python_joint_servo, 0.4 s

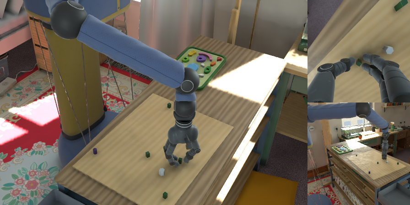R joints 97 39 -123 76 -63 12 -99, 891 -406 37, 0 0 -100, -68 -74 0, 19, tips 0 -21 177, 15 20 178, -15 20 178. Torso joints 788. Base. Camera 1455 -1329 1185, -47 62 -63, 79 61 1
arm.servo_j([1.695, 0.676, -2.155, 1.323, -1.095, 0.207, -1.727])
arm.gripper.move(0.019)
arm.move_thumb(0.000, -0.021, 0.177)
arm.move_index(0.015, 0.020, 0.178)
arm.move_middle(-0.015, 0.020, 0.178)
torso.move(0.788)
base.move(0.000, 0.000, 0.000)

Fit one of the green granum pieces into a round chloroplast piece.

arm.servo_j([1.695, 0.675, -2.155, 1.322, -1.095, 0.208, -1.728])
arm.gripper.move(0.003)
arm.move_thumb(0.000, -0.012, 0.177)
arm.move_index(0.015, 0.012, 0.178)
arm.move_middle(-0.015, 0.012, 0.178)
